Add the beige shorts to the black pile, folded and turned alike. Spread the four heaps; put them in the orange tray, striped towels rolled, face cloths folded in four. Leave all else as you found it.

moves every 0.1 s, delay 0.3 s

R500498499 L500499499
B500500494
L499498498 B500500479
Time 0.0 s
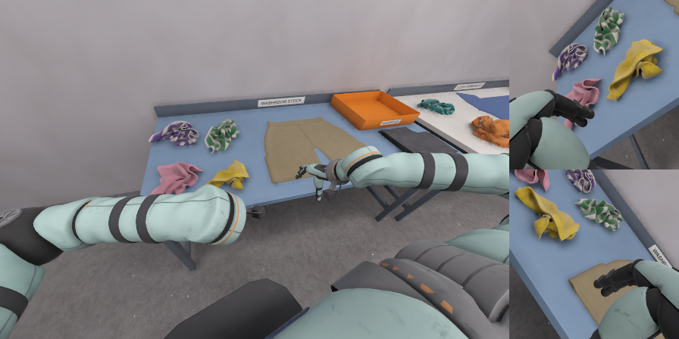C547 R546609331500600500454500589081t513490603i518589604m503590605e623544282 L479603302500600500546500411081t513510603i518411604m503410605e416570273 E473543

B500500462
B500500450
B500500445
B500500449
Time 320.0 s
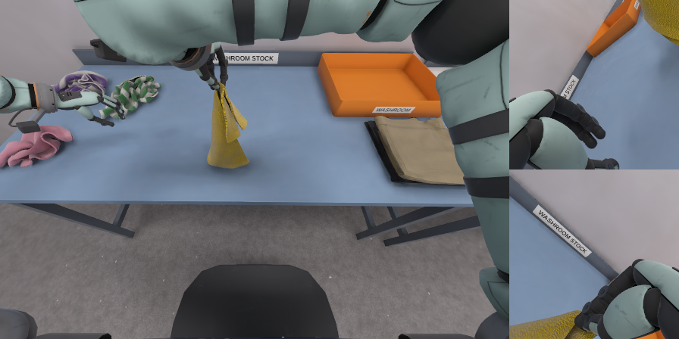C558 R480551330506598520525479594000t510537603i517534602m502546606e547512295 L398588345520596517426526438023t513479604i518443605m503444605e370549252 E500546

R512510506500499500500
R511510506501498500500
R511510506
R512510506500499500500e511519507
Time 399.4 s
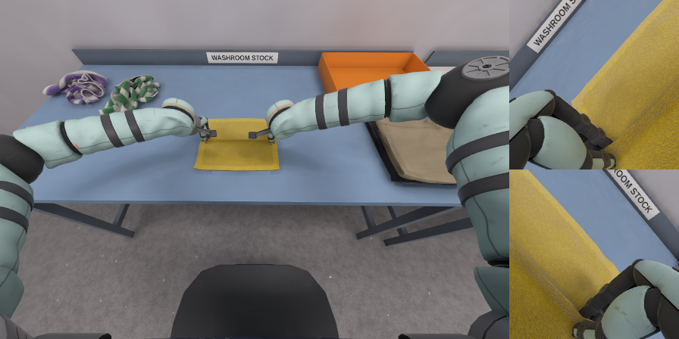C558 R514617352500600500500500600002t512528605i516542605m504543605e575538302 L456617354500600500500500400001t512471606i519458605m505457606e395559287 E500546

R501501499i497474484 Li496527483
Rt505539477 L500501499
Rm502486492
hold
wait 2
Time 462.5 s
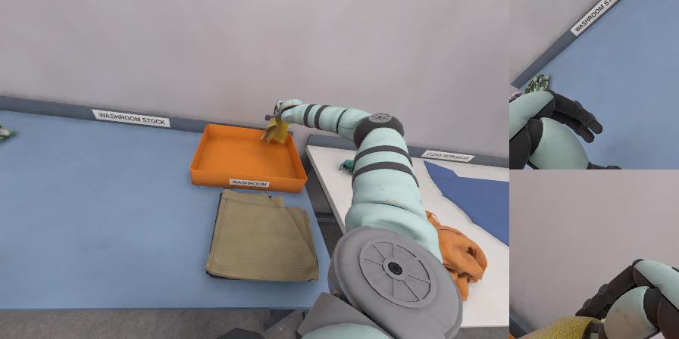C540 R536580440498583555496445583001t503529603i518539604m503547607e574538333 L382586274500600500546500411038t513486604i518436605m503436605e383545178 E457532

hold
hold
hold
hold
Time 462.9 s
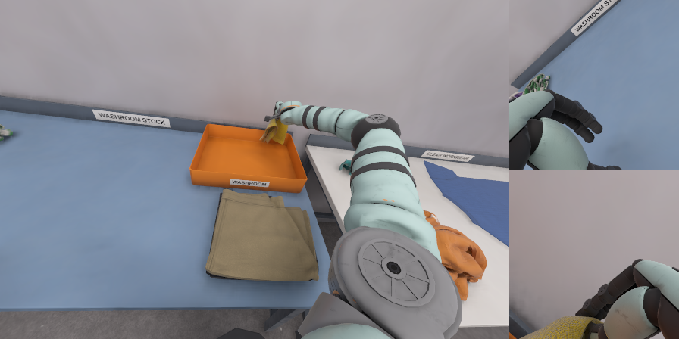C540 R535580440498583555497444583001t503529603i518539604m503547607e573539333 L382586274500600500546500411038t513486604i518436605m503436605e383545179 E457532

hold
hold
hold
R500499499
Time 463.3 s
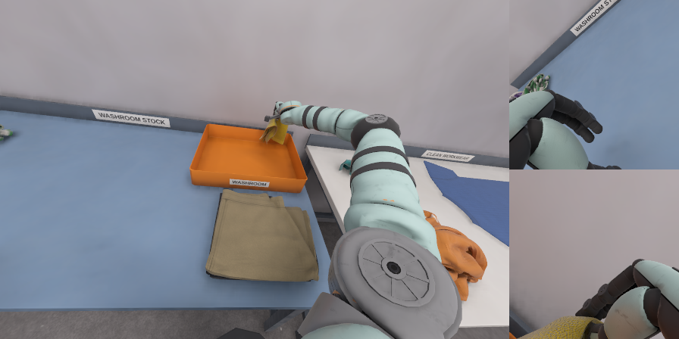C540 R535581440498583555497445583001t503529603i518539604m503547607e573539333 L382586274500600500546500411038t513486604i518436605m503436605e383545179 E457532

R500505502501500500500
R499511506502500501500
R499514508503500501500
R498515507503500500500
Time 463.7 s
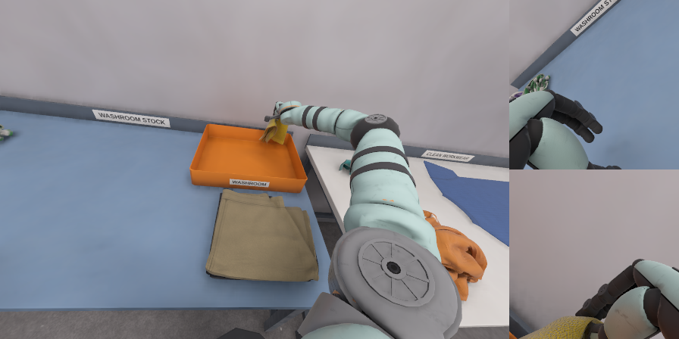C540 R535581441498583556497444583001t503529603i518539604m503547607e573540334 L382586274500600500546500411038t513486604i518436605m503436605e383545179 E457532

R499513500
R500512492
R501511488
R501511488
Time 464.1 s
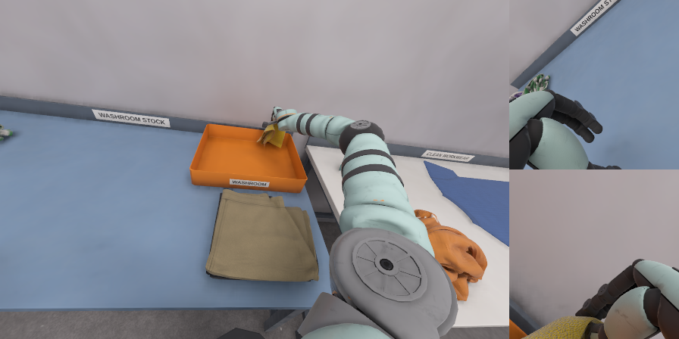C540 R535588444497581558497442581001t503529603i518539604m503547607e569545336 L382586274500600500546500411038t513486604i518436605m503436605e383545178 E457532

R501510488
R500510487
R500510486499500500500
R501509487
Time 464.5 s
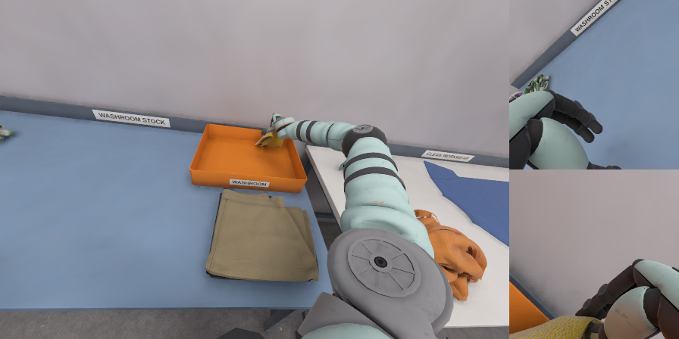C540 R535594440497581559497441581001t503529603i518539604m503547607e572547335 L382586274500600500546500411038t513486604i518436605m503436605e383545179 E457532

R501509487499500500500
R501509487
R501509487499500500500
R500509487498500500500
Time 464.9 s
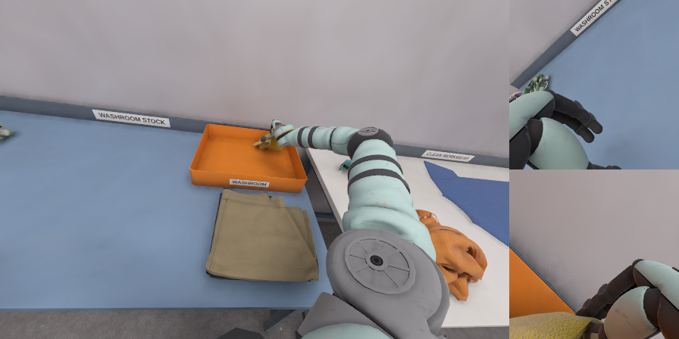C540 R535599435498582558497442581001t503529603i518539604m503547607e575547334 L382586274500600500546500411038t513486604i518436605m503436605e383545179 E457532

R500510488
R501510488498500500500e499500501
R501510488
R500509489499500500500
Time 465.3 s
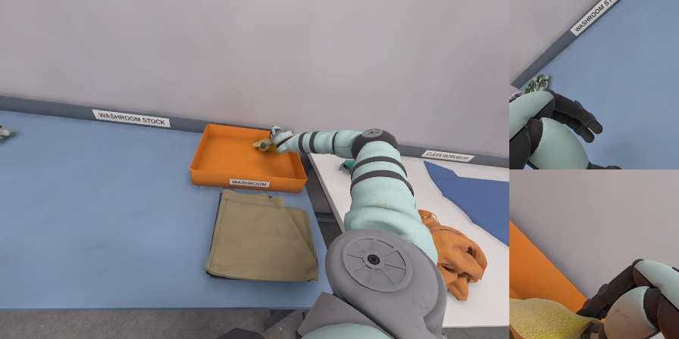C540 R535604429498583556497444583001t503529603i518539604m503547607e577547333 L382586274500600500546500411038t513486604i518436605m503436605e383545179 E457532

R500504492
hold
hold
hold
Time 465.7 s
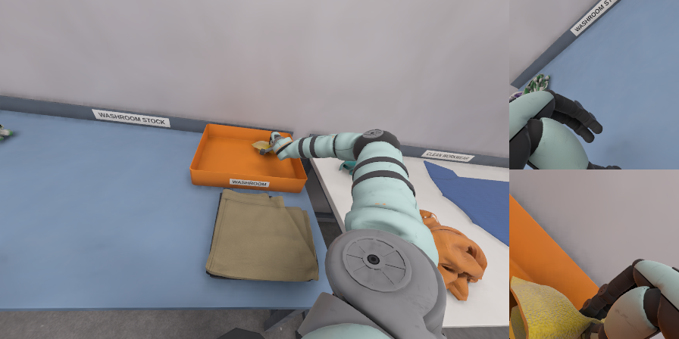C540 R535609425498584555497445584001t503529603i518539604m503547607e578547332 L382586274500600500546500411038t513486604i518436605m503436605e383545179 E457532

R500498499
R500499498499500500500
R501500493498500500500
R501500488497499500500
R501501486497500500500
R500502486496500500500
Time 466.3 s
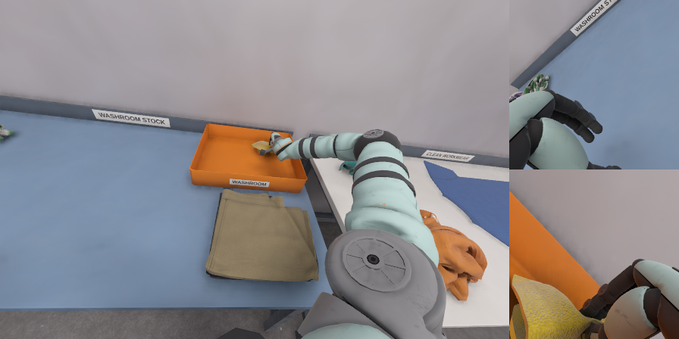C540 R535610425498584554497446584001t503529603i518539604m503547607e579547332 L382586274500600500546500411038t513486604i518436605m503436605e383545179 E457532

R501502486496500500500
R501501486496500500500
R500502486496500500500
R500502486495500500500
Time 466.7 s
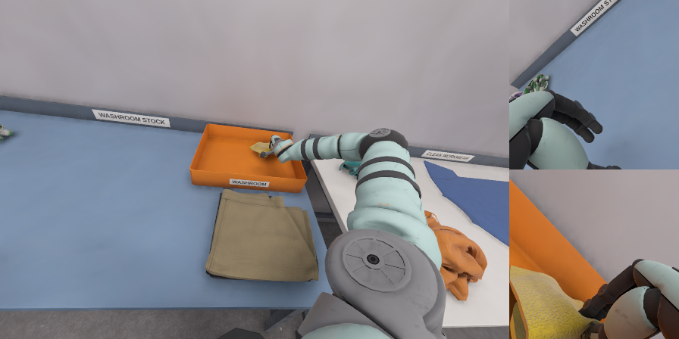C540 R536611419498587550497450587001t503529603i518539604m503547607e581545331 L382586274500600500546500411038t513486604i518436605m503436605e383545179 E457532

R501503486494500499500
R501503487494500499500
R501502487495500500500
R501503486495500500500
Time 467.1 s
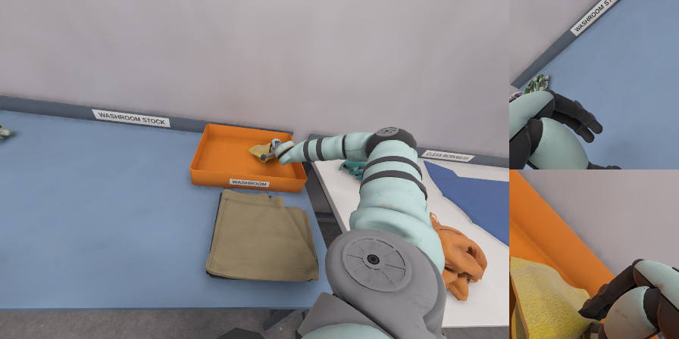C540 R536613413498590544497456590001t503529604i518538604m503547607e583543329 L382586274500600500546500411038t513486604i518436605m503436605e383545179 E457532

R501504485494500500500
R501505484493500500500
R501505483493500499500
R500504484494500500500
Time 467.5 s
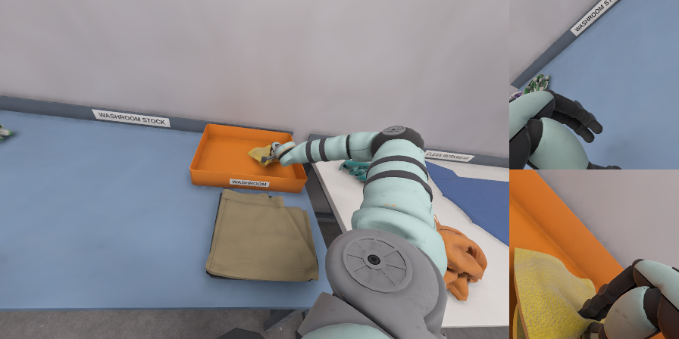C540 R536615407498593536497463593001t503529604i518538604m503547607e585542328 L382586274500600500546500411038t513486604i518436605m503436605e383545179 E457532

R500502490496500500500
hold
hold
hold
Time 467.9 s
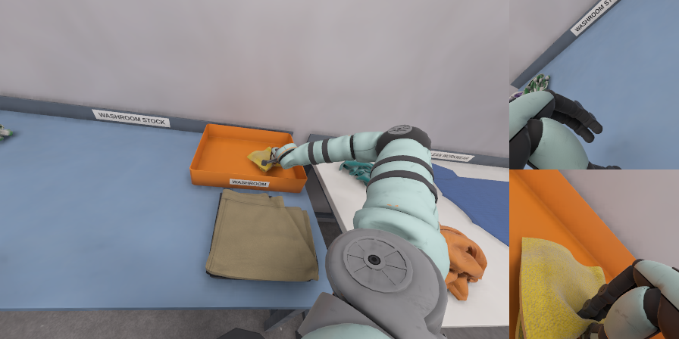C540 R536618400499596527496473596001t503528604i518538604m503546607e586540327 L382586274500600500546500411038t513486604i518436605m503436605e383545179 E457532

R500501497
R500502495
R500503495
R501504495
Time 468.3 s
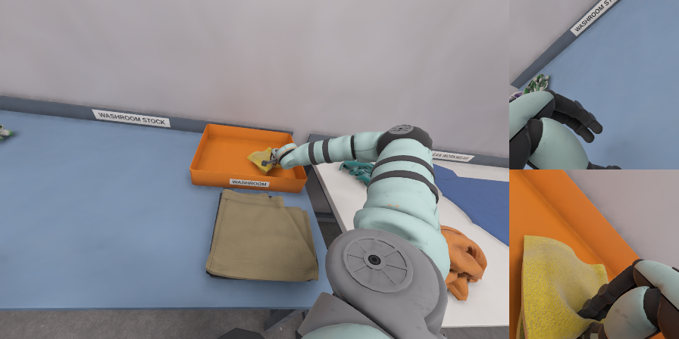C540 R536618400499597526496474596001t503528604i518538604m503546607e586540327 L382586274500600500546500411038t513486604i518436605m503436605e383545179 E457532

hold
hold
hold
Rt514539479i497479487m501484491
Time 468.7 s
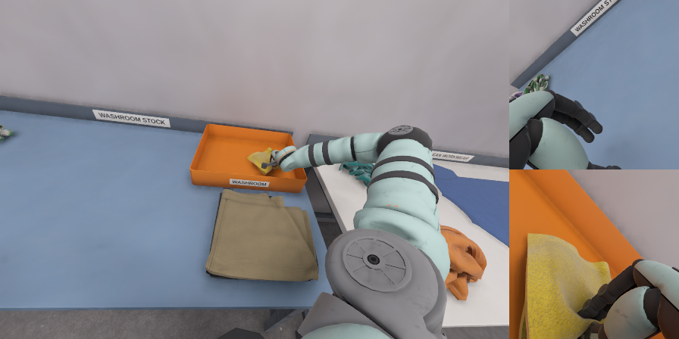C540 R536620398499596526496474596001t503528604i518538604m503546607e587541327 L382586274500600500546500411038t513486604i518436605m503436605e383546179 E457532

Rt511524491i499494496m501495496
Rt510499500i500516502m500511499
Rt509487501i501527503m499514499
Rt511484501i500525501m499516499
R500500500t508484500i499521498m499515499
Rt502493500i498514497m500511499
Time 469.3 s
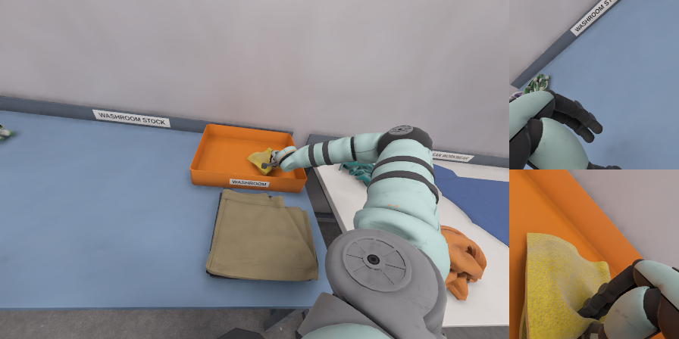C540 R536620398499597526496474596004t503528604i518541604m504549606e587541327 L382586274500600500546500411038t513486604i518436605m503436605e383546179 E457532

Rt499499500i499510497m500507499
Ri499504499
Ri501496501m500501500
Ri501493502m500499500
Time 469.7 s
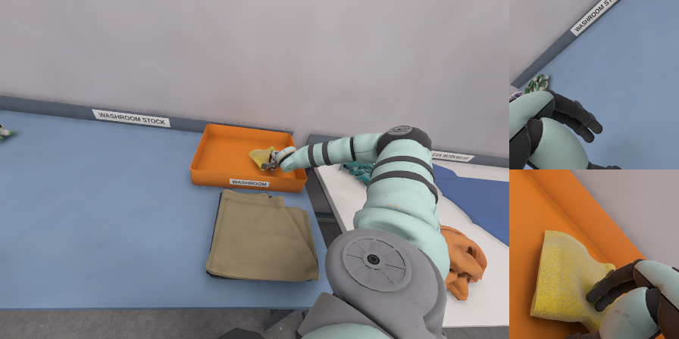C540 R536620398499597526496474597042t515513605i517567604m503567605e586541327 L382586274500600500546500411038t513486604i518436605m503436605e383545179 E457532

Ri501493502m500498501
Rm500497501
Ri500497501m500496501
Ri500497500
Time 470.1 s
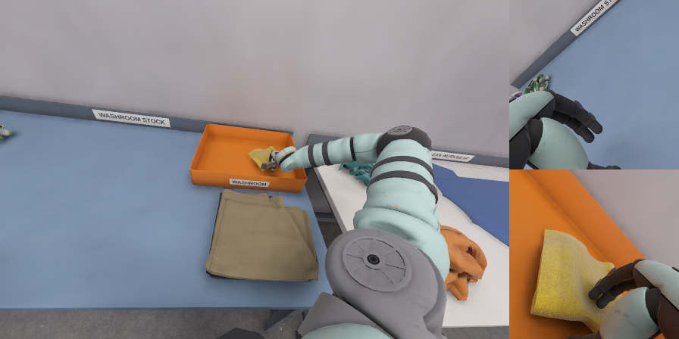C540 R536620398499597526496474597044t513514605i517570604m503570604e586541327 L382586274500600500546500411038t513486604i518436605m503436605e383545179 E457532

Rm500497500
Rm500497500
hold
hold
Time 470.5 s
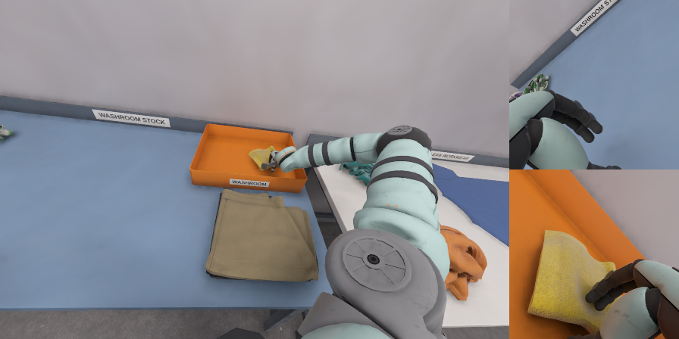C540 R536620398499597526496474597039t513514605i518565606m503566605e586541327 L382586274500600500546500411038t513486604i518436605m503436605e383545179 E457532

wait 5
Ri500501500m501499500
hold
hold
hold
Rm500499500
hold
Rm499499500
hold
hold
R501493498499500500500
R501486496498500500500m500500499
R500483495498500500500
R500484496498500500500m500501500
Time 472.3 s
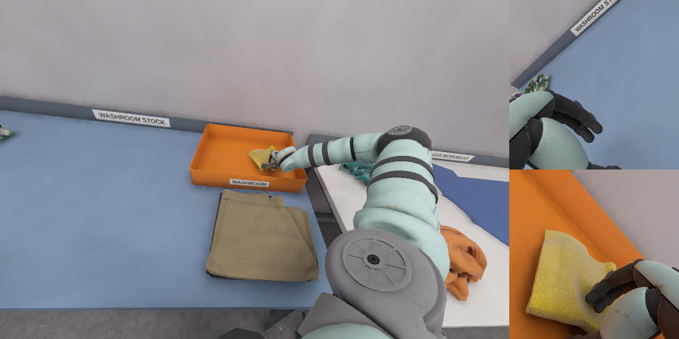C540 R536620398499597526496474597037t513514605i518564605m503564605e586541327 L382586274500600500546500411038t513486604i518436605m503436605e383545179 E457532

R501484499497500500500
R500485500496500500500
R500485501496500500500
R501485501496500500500
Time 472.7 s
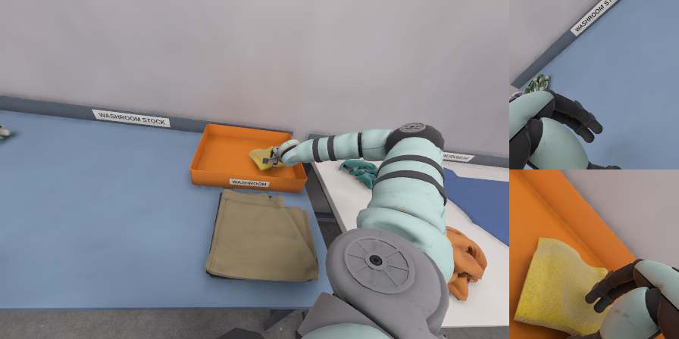C540 R537614397499597522496478597038t513514605i518564605m503564605e589538324 L382586274500600500546500411038t513486604i518436605m503436605e383545179 E457532

R500485500496500500500
R500486500497500500500
R500491500498500500500
R500496499
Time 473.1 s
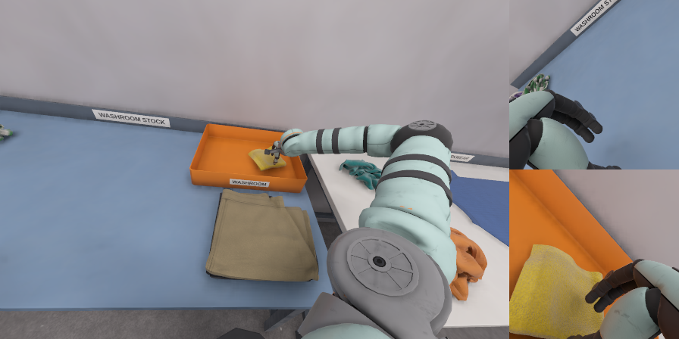C540 R537608397499599516496484599038t513514605i518564605m503564605e590536323 L382586274500600500546500411038t513486604i518436605m503436605e383545179 E457532

hold
hold
R502503500502494500500
R503507500504489501500
R503509500505487502500
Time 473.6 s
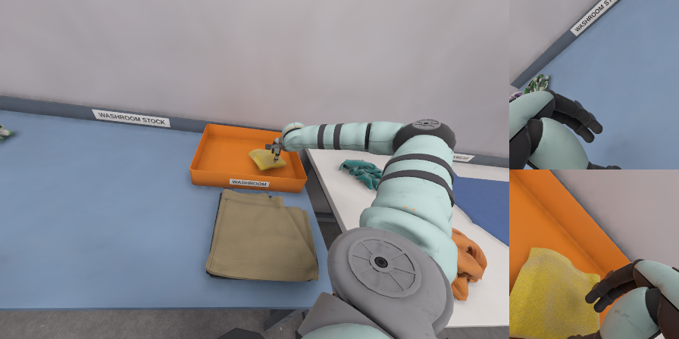C540 R536605397499599513496487599038t513514605i518564605m503564605e590535323 L382586274500600500546500411038t513486604i518436605m503436605e383545179 E457532

R503510500505487501500
R503510501505487501500
R503509501505487502500
R503509500505487502500
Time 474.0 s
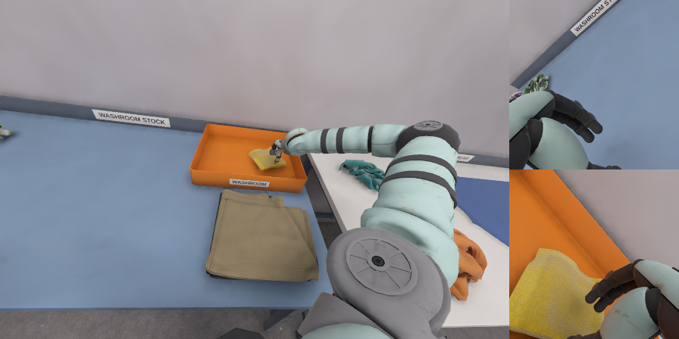C540 R537608398496598518483482597038t513514605i518564605m503564605e591535321 L382586274500600500546500411038t513486604i518436605m503436605e383545179 E457532

R503509500504488501500
R502508499502493500500
R501508499
R500507499
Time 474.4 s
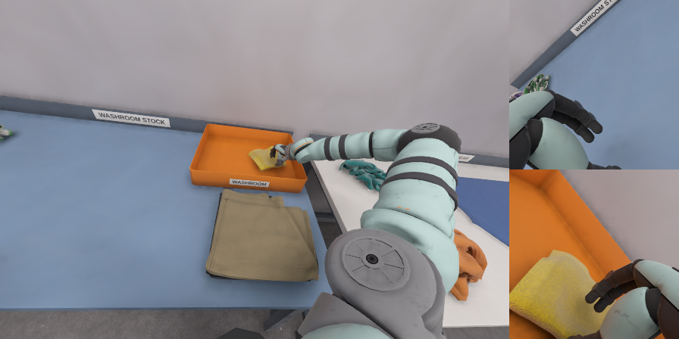C540 R538613399490597524464474590038t513514605i518564605m503564605e592536321 L382586274500600500546500411038t513486604i518436605m503436605e383545179 E457532

R500507499
R501507499
R500507500
R499504502
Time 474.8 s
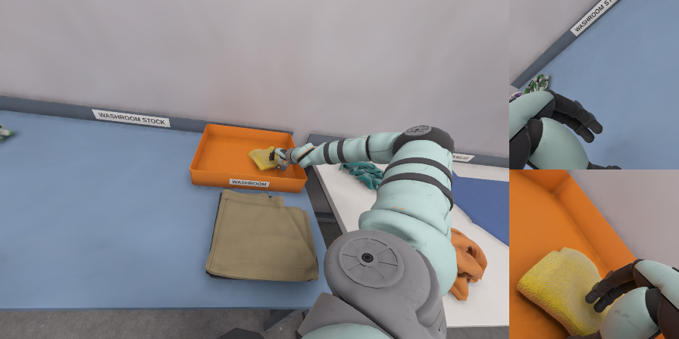C540 R538618399488596525459473587038t513514605i518564605m503564605e591538322 L382586274500600500546500411038t513486604i518436605m503436605e383545179 E457532

R498501504
hold
hold
Rt500501500
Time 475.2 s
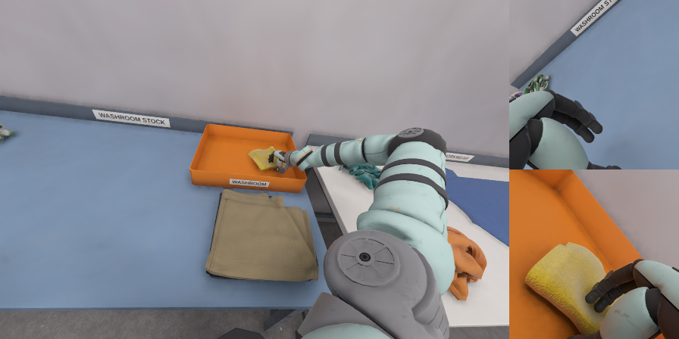C540 R538621400488596525459473587038t513514605i518564605m503564605e590540324 L382586274500600500546500411038t513486604i518436605m503436605e383545179 E457532

hold
Rt500503500i500497500m500497500
R500502501t500505500i500495500m500495500
Rt500505500
R500502500t500505500i500495500m500495500
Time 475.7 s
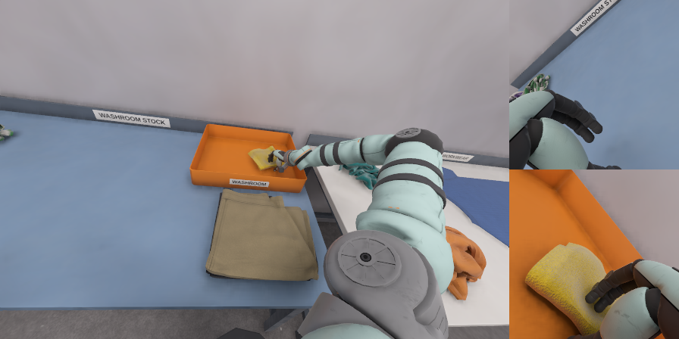C540 R538621401488596525459473587038t513514605i518564605m503564605e590540325 L382586274500600500546500411038t513486604i518436605m503436605e383546179 E457532

Rt500504500i500495500m500495500
Rt500504500i500495500m500495500
R500501499t500504500i500494500m500495500
Rt500504500i500494500m500494500
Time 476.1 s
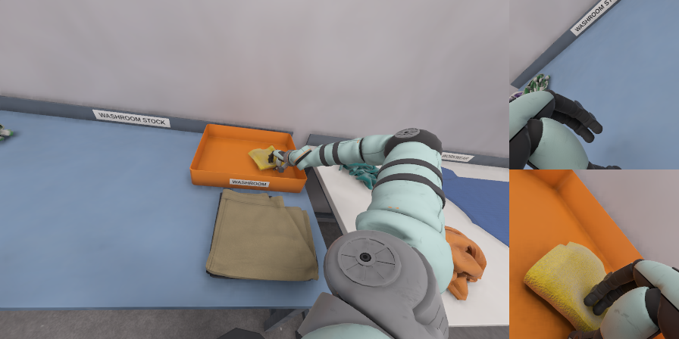C540 R538621401488596525459473587028t513519605i518560605m503560605e590541325 L382586274500600500546500411038t513486604i518436605m503436605e383546179 E457532

Rt500504500i500493500
Rt500504500i500492500m500494500
Rt500505500i500492499m500493499
Rt500505500i500490499m500493499
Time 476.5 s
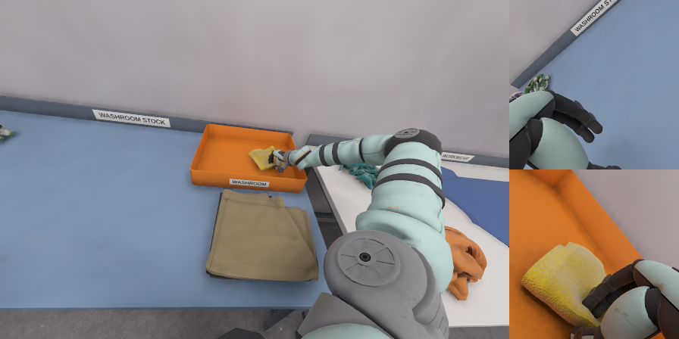C540 R538621401488596525459472587020t513523605i518556606m503556606e590541324 L382586274500600500546500411038t513486604i518436605m503436605e383546179 E457532

Rt500506500i500495499m500498499
Rt500507499
Rt500506499
Rt501517494i499484495m501493498
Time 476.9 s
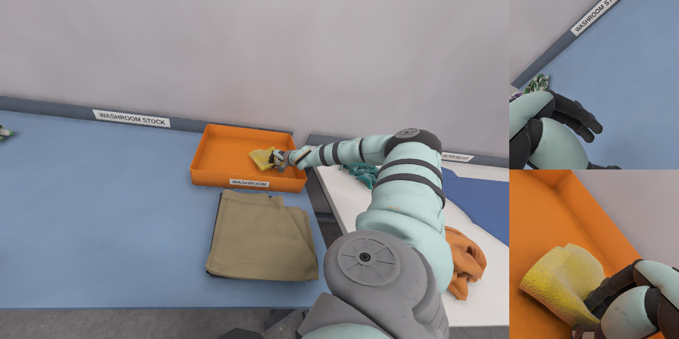C540 R538621401488596525459472587013t513526605i518551607m503552606e590541325 L382586274500600500546500411038t513486604i518436605m503436605e383546179 E457532

Rt503530486i498474489m501488495
Rt506538477i497468483m501484493
hold
Rt506536478
hold
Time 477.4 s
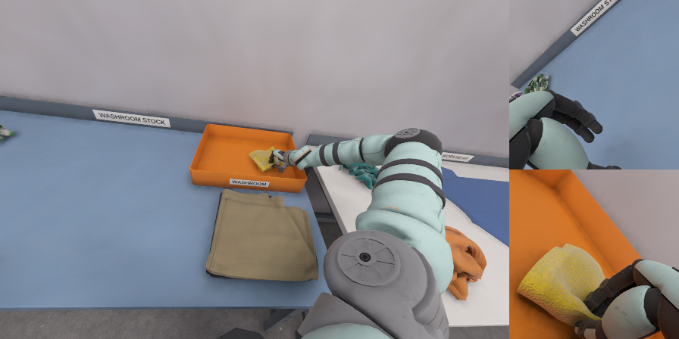C540 R538621401488596525459472587007t512530604i518549607m504550605e590541325 L382586274500600500546500411038t513486604i518436605m503436605e383546179 E457532

R500504499m500487494
Ri497470484
R501504500m500486494
R501504500t506536478
Ri497470484
Rt506538477i497469483
hold
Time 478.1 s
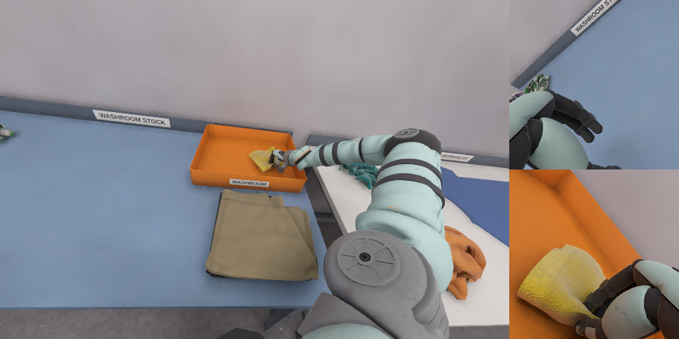C540 R538621402488596525459472587005t512531604i518548606m502549605e590541325 L382586274500600500546500411038t513486604i518436605m503436605e383546180 E457532

Rm503487494
hold
hold
hold
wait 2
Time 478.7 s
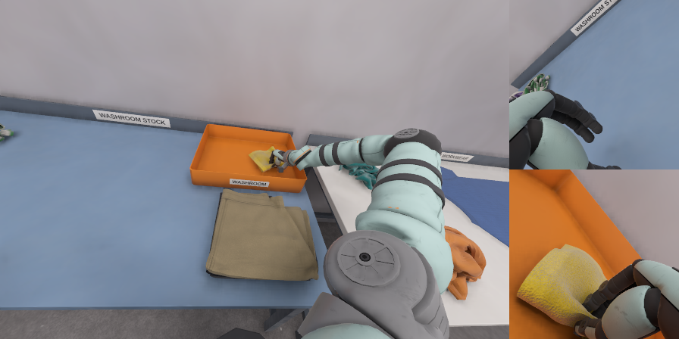C540 R538621402488596526459472587005t513530605i518547607m504548605e590541325 L382586274500600500546500411038t513486604i518436605m503436605e383546180 E457532

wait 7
R500498500498500500500
R500493501497501499500
R499489501498502499500
R499486500498502499500
R500485500498501499500
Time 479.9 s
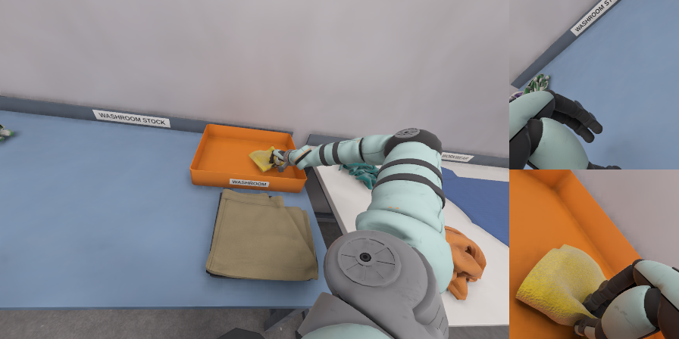C540 R538620402488596525459473587005t513530605i518547607m506548605e590540325 L382586274500600500546500411038t513486604i518436605m503436605e383546179 E457532

R500484500498501499500
R500485500498502499500
R499485500498502499500
R499481498497504499500
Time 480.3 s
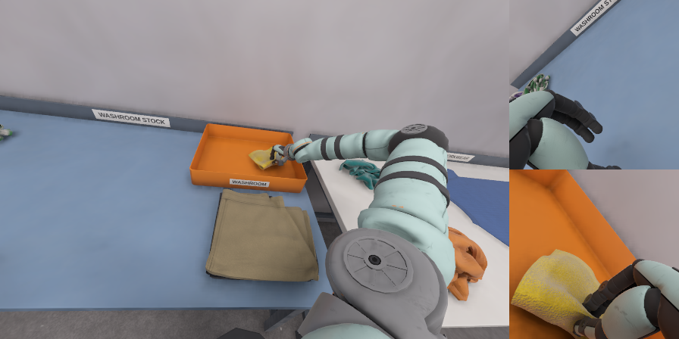C540 R538615402490597522461476589005t513530605i518546606m506548605e590537323 L382586274500600500546500411038t513486604i518436605m503436605e383545179 E457532

R499476496496506499500
R499474495495507498500
R499473495495507498500
R499474496496507499500
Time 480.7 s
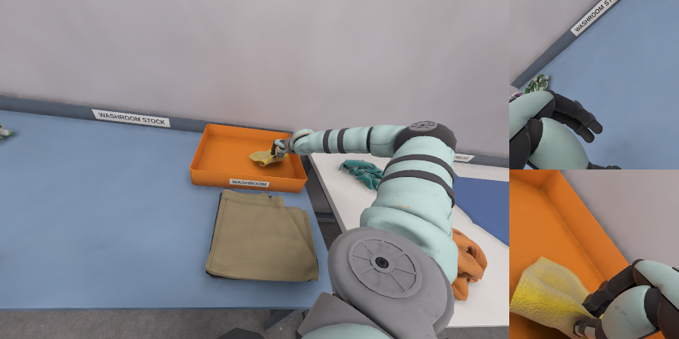C540 R537609402492598519464479591004t513530605i518546606m506548605e591535322 L382586274500600500546500411038t513486604i518436605m503436605e383545179 E457532

R499475496496508499500
R499476492495508498500
R500477489495507499500
R501477488496507499500
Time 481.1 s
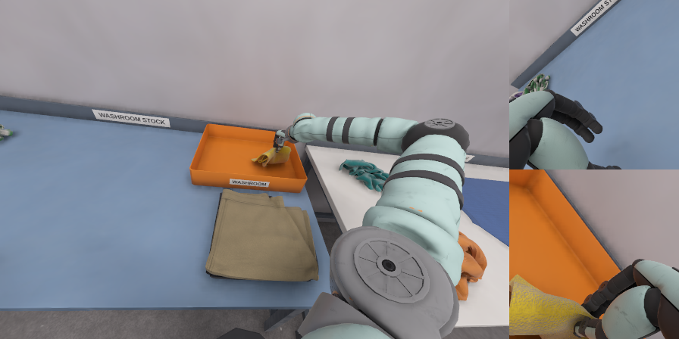C540 R537597400496599512475487596004t512530605i518546606m506547605e592533320 L382586274500600500546500411038t513486604i518436605m503436605e383545179 E457532

R501477489496507499500
R500478489495507499500
R500479489495507499500
R500487493
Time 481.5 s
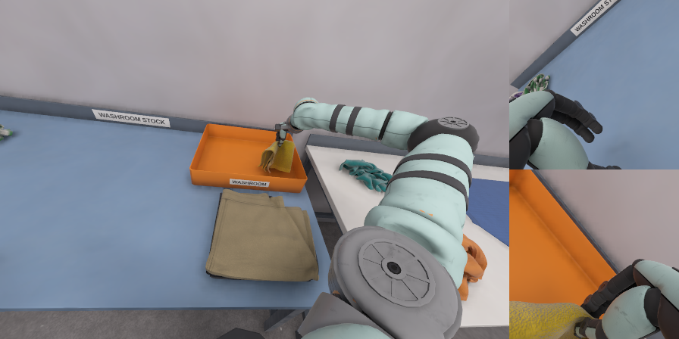C540 R537588396499600506486494599004t511530605i518545606m506547605e593531318 L382586274500600500546500411038t513486604i518436605m503436605e383545179 E457532

R500495497499501500500m498487494
hold
hold
Rt508540476i497472484
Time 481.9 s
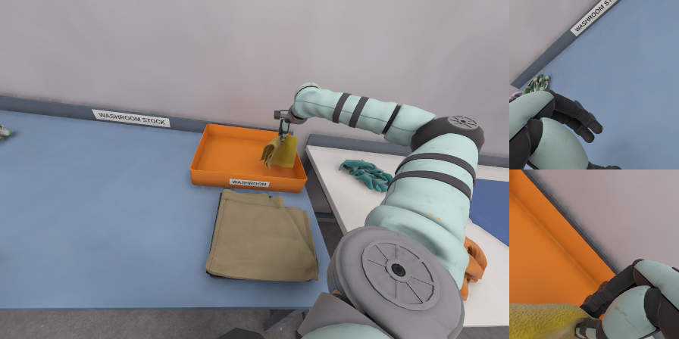C540 R537580393500600500495500600004t511530605i518545606m506547605e594530318 L382586274500600500546500411038t513486604i518436605m503436605e383545179 E457532

hold
hold
Rt509541476
Ri497472484
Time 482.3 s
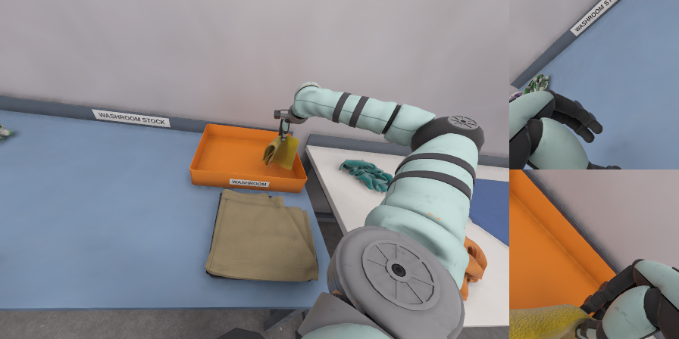C540 R537580392500600500496500600004t509529605i518544606m501547605e593530318 L382586274500600500546500411038t513486604i518436605m503436605e383545179 E457532

hold
hold
Ri497472483m503487493
hold
